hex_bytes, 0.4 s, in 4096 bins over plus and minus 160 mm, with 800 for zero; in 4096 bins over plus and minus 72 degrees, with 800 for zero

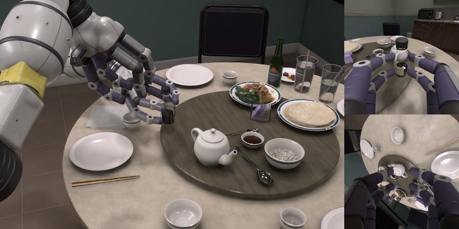R -109 565 1026, 52 85 6, -80 46 38, 50, tips 29 -37 235, 29 38 234, -29 38 234, -29 -38 234. L -21 774 1241, 71 28 -65, -68 0 -73, 38, tips 30 31 233, 29 -33 234, -29 -33 234, -29 32 234. Camera 1683, 0 54 84, 100 0 0

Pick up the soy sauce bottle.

6AA8118877668AB981C18800800800800800800800800800800800800851CA78B37DC7E2807E26800800800800800800800800800800800800
